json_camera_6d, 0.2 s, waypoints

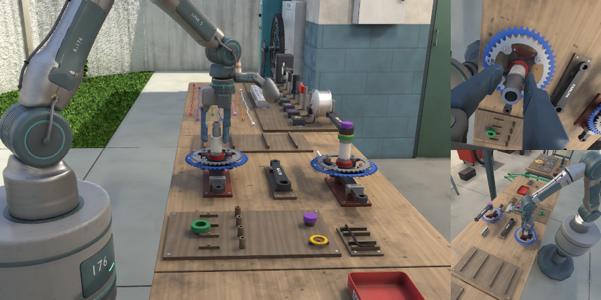R -7 -34 1361, -1 95 32, 100 -1 4, 42. Base. Camera 513, 0 -95 -32
{"arm": {"position": [-0.007, -0.034, 1.361], "rotation": [-0.044, -0.317, 0.947, 0.999, -0.008, 0.044], "gripper": 0.042}, "base": [0.000, 0.000, 0.000]}

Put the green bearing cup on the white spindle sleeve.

{"arm": {"position": [-0.008, -0.050, 1.356], "rotation": [-0.044, -0.317, 0.947, 0.999, -0.009, 0.044], "gripper": 0.042}, "base": [0.000, 0.000, 0.000]}
